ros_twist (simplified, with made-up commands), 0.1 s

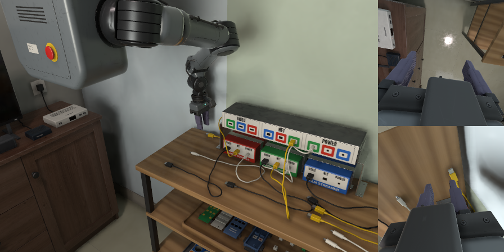R 519 -76 77, 9 -5 -99, 99 -11 10, 34. L 360 370 359, 0 0 -100, 0 -100 0, 94. Base. Camera -471 -782 704, 69 55 -46, 60 -80 -5

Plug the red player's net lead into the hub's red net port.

right_twist: {linear: {x: 0.017, y: 0.001, z: -0.006}, angular: {x: 0.01, y: -0.03, z: 0.13}}
right_gripper: {position: 0.034}
left_twist: {linear: {x: 0.000, y: 0.000, z: 0.000}, angular: {x: 0.00, y: 0.00, z: 0.00}}
left_gripper: {position: 0.094}
cmd_vel: {linear: {x: 0.000, y: 0.000}, angular: {z: 0.00}}
